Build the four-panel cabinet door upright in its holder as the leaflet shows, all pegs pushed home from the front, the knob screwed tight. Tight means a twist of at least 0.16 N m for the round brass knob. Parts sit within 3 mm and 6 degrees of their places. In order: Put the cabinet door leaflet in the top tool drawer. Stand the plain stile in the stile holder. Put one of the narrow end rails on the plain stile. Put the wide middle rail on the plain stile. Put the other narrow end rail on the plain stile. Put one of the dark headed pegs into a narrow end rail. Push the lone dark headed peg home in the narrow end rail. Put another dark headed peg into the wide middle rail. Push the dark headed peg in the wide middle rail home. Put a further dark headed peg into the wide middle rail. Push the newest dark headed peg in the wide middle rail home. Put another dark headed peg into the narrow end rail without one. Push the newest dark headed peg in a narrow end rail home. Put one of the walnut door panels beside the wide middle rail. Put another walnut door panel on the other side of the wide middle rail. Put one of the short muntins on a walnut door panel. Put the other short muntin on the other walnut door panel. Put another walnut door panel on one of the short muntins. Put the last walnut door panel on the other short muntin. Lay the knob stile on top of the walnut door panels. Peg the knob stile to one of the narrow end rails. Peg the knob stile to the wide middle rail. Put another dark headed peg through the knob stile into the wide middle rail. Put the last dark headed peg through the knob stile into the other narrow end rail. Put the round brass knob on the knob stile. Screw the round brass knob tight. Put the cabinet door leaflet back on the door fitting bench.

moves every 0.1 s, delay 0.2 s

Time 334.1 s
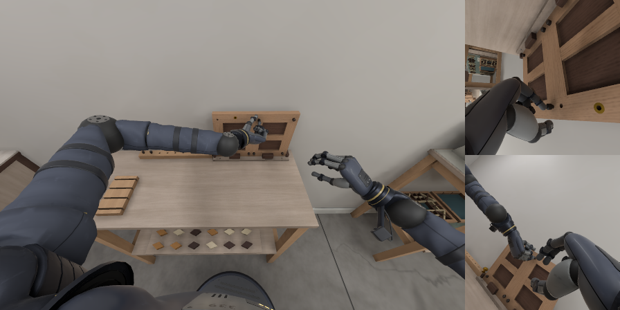C548 R564598325439550562465413535031t515524624i524570625m506570626r490540566l478539560e630585216 L525592381540473588450413496011t515471624i515435626m506456574r490459566l478461560e420564326 E512547

hold
hold
hold
hold
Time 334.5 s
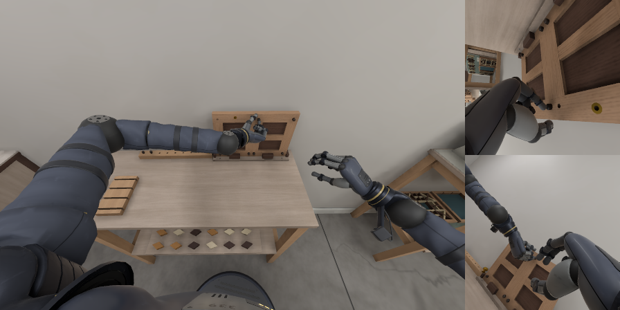C548 R564598325439550562465413535031t515524624i524570625m506570626r490540566l478539560e630585216 L525592382540473588450413496011t515471624i515435626m506456574r490459566l478461560e420563326 E512547

L496501490499499499500
L490503481497497497500
L475508487494493492500
L461512498490489488500
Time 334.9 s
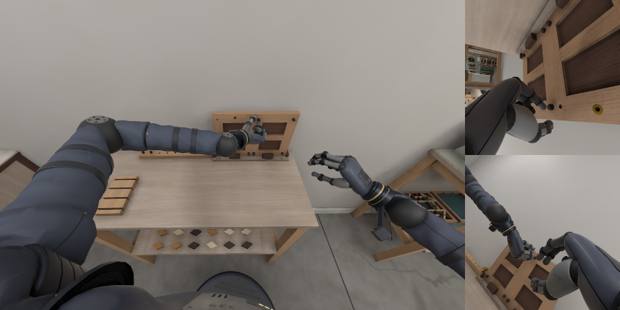C548 R564598325439550562465413535031t515524624i524570625m506570626r490540566l478539560e630585216 L523593379539474588450414497011t515471624i515435626m506456574r490459566l478461560e419564326 E512547

L450516504487487486500
L446517506486485484500
L444518506485485484500e465506477
L444518506485485484500e466501476
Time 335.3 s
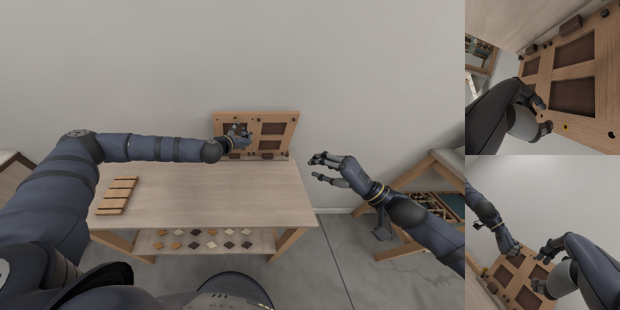C548 R564598325439550562465413535031t515524624i524570625m506570626r490540566l478539560e630585216 L505599379519484597435424501011t515471624i515435626m506456574r490459566l478461560e408570320 E512547

L444517506485485484500
L445517506485485484500
L444517507485485484500
L444517508485485484500
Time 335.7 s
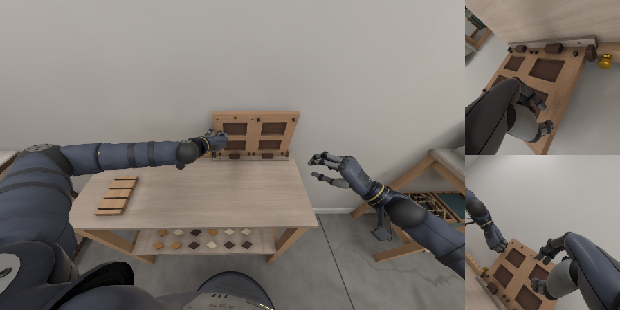C548 R564598325439550562465413535031t515524624i524570625m506570626r490540566l478539560e630585216 L479608382495506600418442500011t515471624i515435626m506456574r490459566l478461560e392571310 E512547

L443517507485484484500
L443517507485484484500
L444517508485485484500
L443517509485485484500
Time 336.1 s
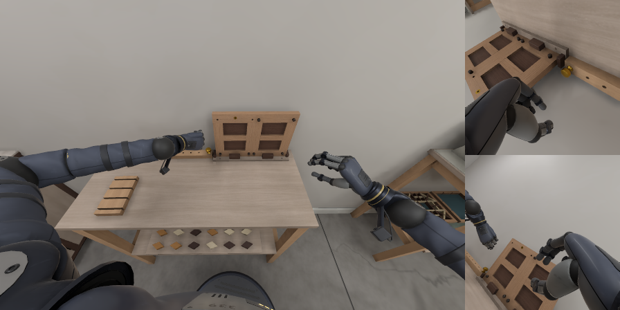C548 R564598325439550562465413535031t515524624i524570625m506570626r490540566l478539560e630585216 L454616385477533592408463490011t515471624i515435626m506456574r490459566l478461560e381569298 E512547

L442517508485485484500
L443516508486485484500
L448515507487487486500
L454514507488488488500
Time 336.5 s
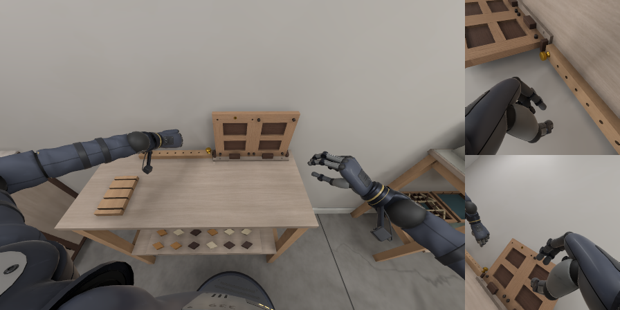C548 R564598325439550562465413535031t515524624i524570625m506570626r490540566l478539560e630585216 L428625388469559575405482475011t515471624i515435626m506456574r490459566l478461560e374565290 E512547

L457513507488488488500
L456514507488488487500
L458512506489489488500
L467510504492492491500
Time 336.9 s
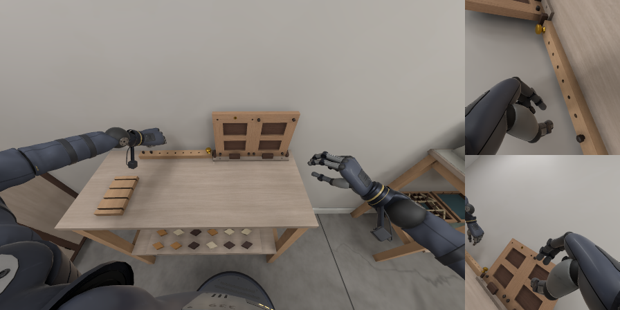C548 R564598325439550562465413535031t515524624i524570625m506570626r490540566l478539560e630585216 L407632391469577556409494459011t515471624i515435626m506456574r490459566l478461560e372562288 E512547

L479507503495495494500
L491503501497497497500
L499500500499499499500
L501499500
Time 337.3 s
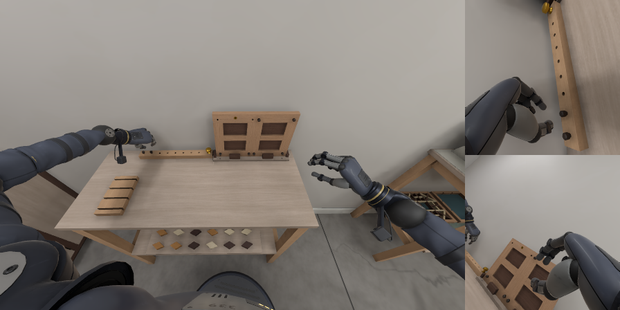C548 R564598325439550562465413535031t515524624i524570625m506570626r490540566l478539560e631585216 L395636393474586544413499450011t515471624i515435626m506456574r490459566l478461560e374564289 E512547

hold
L500504500
L499513499
L500521499
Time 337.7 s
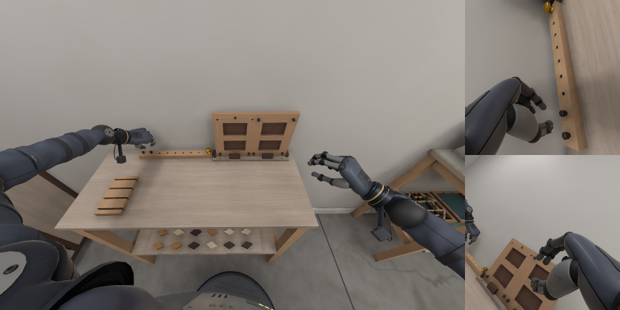C548 R564598325439550562465413535031t515524624i524570625m506570626r490540566l478539560e630585216 L395636393474586544413500450011t515471624i515435626m506456574r490459566l478461560e373564289 E512547

L500522500
L500518500
L500509500
hold
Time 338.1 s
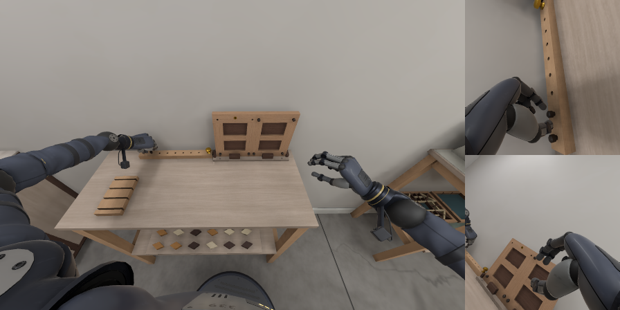C548 R564598325439550562465413535031t515524624i524570625m506570626r490540566l478539560e630585216 L395644393474586544414500450011t515471624i515435626m506456574r490459566l478461560e375568291 E512547

L500500499
hold
hold
Lt500498500i500503500
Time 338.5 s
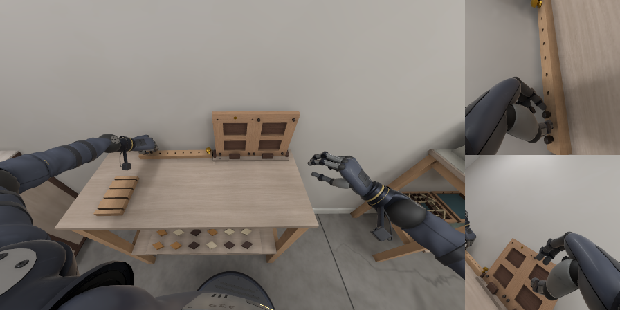C548 R564598325439550562465413535031t515524624i524570625m506570626r490540566l478539560e630585216 L395646392474586544413500450011t515471624i515435626m506456574r490459566l478461560e375569291 E512547

Lt500495500i500506500
hold
Lt500495500i501507500
Lt500496500i501507500
Lt500499500i500503499
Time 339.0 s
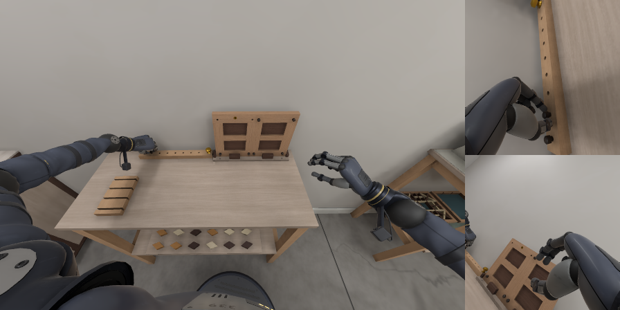C548 R564598325439550562465413535031t515524624i524570625m506570626r490540566l478539560e630585216 L395646392474586544413500450004t515467624i515440626m506456574r490459566l478461560e375569291 E512547

Lt501495498i501506497m500500499r500500499l501500499
Li501506497m500500497r500500497l501500497
L499500500i501505498
L499494500t500496499m500500497r500500497l500500497
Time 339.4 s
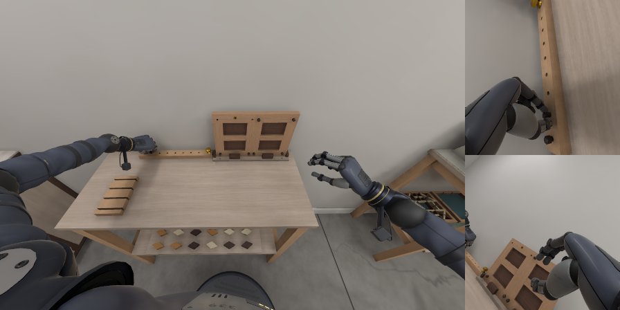C548 R564598325439550562465413535031t515524624i524570625m506570626r490540566l478539560e630585216 L395646392474586544413500450002t515466624i516442626m506456573r490459565l479461559e375569291 E512547

L499488500m500500497r500500497
L500483499m500500497r500499498l500499498
L501480499
L504478495502503502500
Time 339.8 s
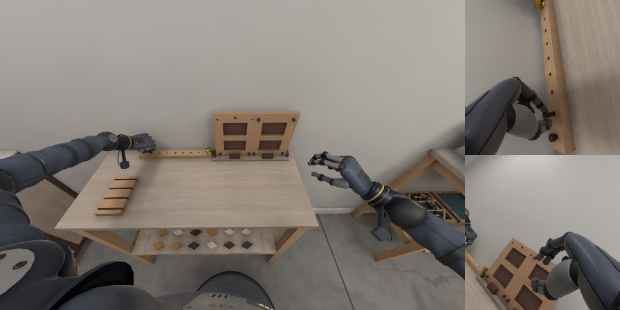C548 R564598325439550562465413535031t515524624i524570625m506570626r490540566l478539560e630585216 L395643392474586544413500450003t515467624i516442625m507456569r490460561l479461556e375568290 E512547

L510479490505506506500
L517482484509510510500
L525485479512514514500
L532486480513515515500
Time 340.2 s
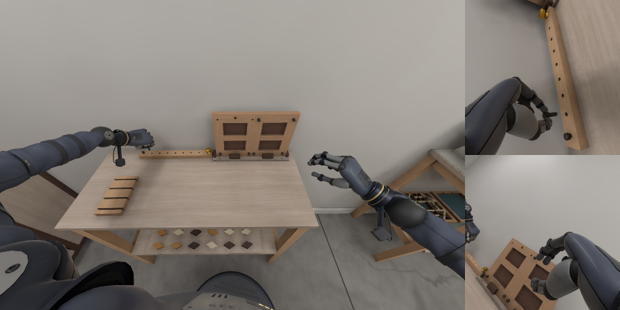C548 R564598325439550562465413535031t515524624i524570625m506570626r490540566l478539560e630585216 L397633390472582550411497455003t515467624i516442625m507456568r490459561l479460555e372563286 E512547

L536487483512515515500
L540487486512515515500t501495499i500504499
L544488488513516515500
L547487490513516515500
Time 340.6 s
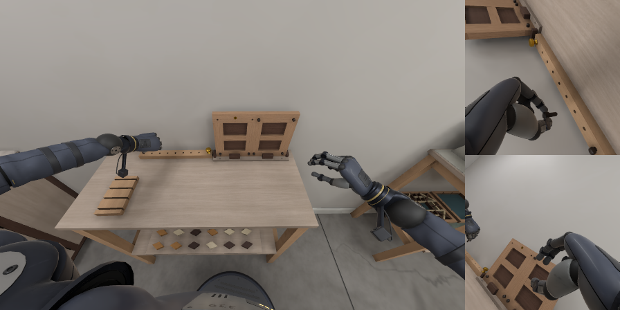C548 R564598325439550562465413535031t515524624i524570625m506570626r490540566l478539560e630585216 L411627382469563571405483474003t515467624i516442625m507456568r490459561l479460555e368560280 E512547

L551486492514516516500r500500499
L555485493514516516500
L557485495514516516500
L557486497513515516500i501505499
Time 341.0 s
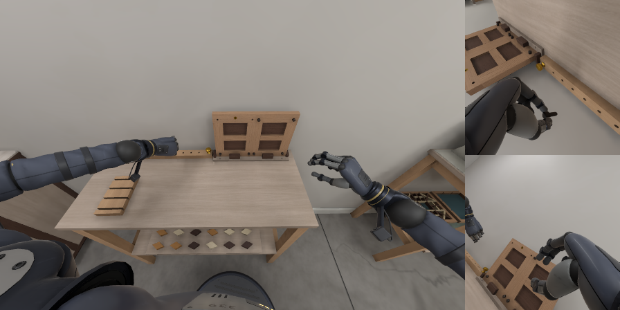C548 R564598325439550562465413535031t515524624i524570625m506570626r490540566l478539560e630585216 L433620378477540588407464492002t515466624i516442626m507456568r490459560l479460555e369562282 E512547

L556487498513515515500t501494498i501506498m500500499
L556486498513515514500t501496499i501505499e522509531
L557486498512514514500t501495498i501506498e527508534
L557486500512514515500t500496499i500504499l500500499
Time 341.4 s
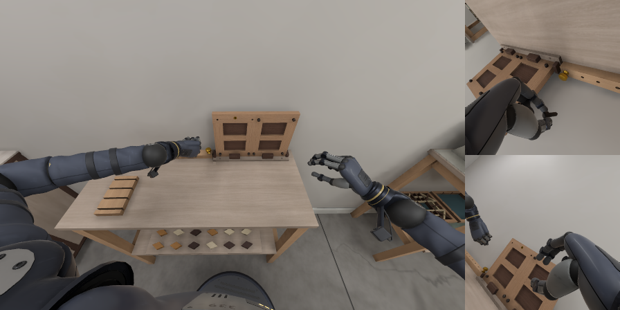C548 R564598325439550562465413535031t515524624i524570625m506570626r490540566l478539560e630585216 L459613377492517598417444503002t515466624i516442626m507456568r490459560l479460555e376568292 E512547

L557487499512515515500t500495498i500506498
L557486499512515514500t501493498i501506498m500500499r499499499
L556486499512514514500t501492498i501507498m500500498r499499498l500499499
L555485499513514515500i501508497m500500497l500499498
